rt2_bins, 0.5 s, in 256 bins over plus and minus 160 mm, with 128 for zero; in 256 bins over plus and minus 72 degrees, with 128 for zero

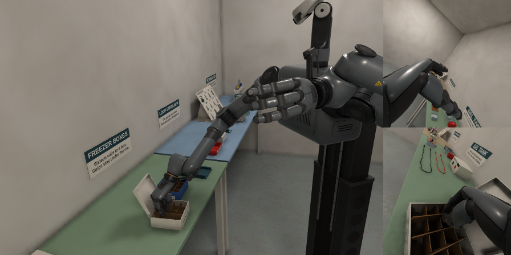R 644 -142 52, 4 10 -99, 91 41 8, 0, tips 17 40 122, 24 51 124, 6 45 64, -14 43 56. L 485 350 634, 94 -31 -17, -34 -91 -24, 96, tips 17 13 122, 29 -106 123, 6 -107 125, -18 -107 121. Camera 711 795 757, -21 -92 -33, -97 25 -7

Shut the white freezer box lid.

0 128 128 123 128 128 128 255 125 116 131 129 140 133 128 128 128 128 128 128 128 128 128 128 128 128 0 128 128 128 128 128 128 128 128 128 128 128 128
